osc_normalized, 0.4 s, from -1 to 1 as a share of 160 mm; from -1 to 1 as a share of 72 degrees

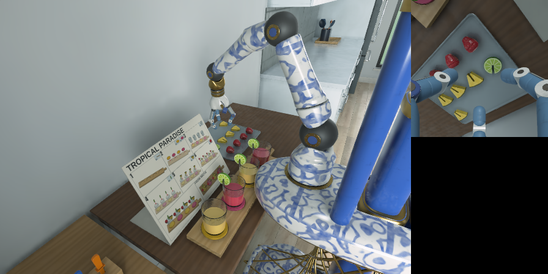R 486 -122 176, -3 -13 -99, 96 28 -6, 61, tips 0 -39 147, 34 19 147, -33 19 146. Base. Camera 2 724 691, 48 -71 -52, -84 -54 -4

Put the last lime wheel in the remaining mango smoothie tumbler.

[0.231, -0.083, -0.487, 0.084, -0.020, -0.157, 0.14, 0.000, 0.000, 0.000, 0.000, 0.000, 0.000, 0.000, 0.000, 0.000, 0.000, 0.000, 0.000]
